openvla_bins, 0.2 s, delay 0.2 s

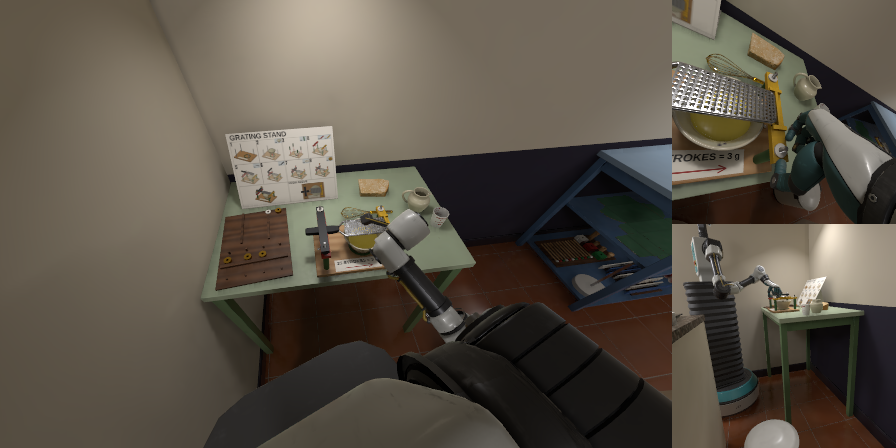R 188 63 713, 1 66 75, 37 -70 61, 18, tips 17 24 107, 17 70 108, 6 43 74, -10 40 66, -22 40 59. Base. Head -26 49. Camera 1548, 0 -66 -75

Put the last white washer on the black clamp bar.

128 127 126 128 128 128 48 128 128 128 128 128 128 128 128 128 128 128 128 128 128 128 128 128 128 128 128
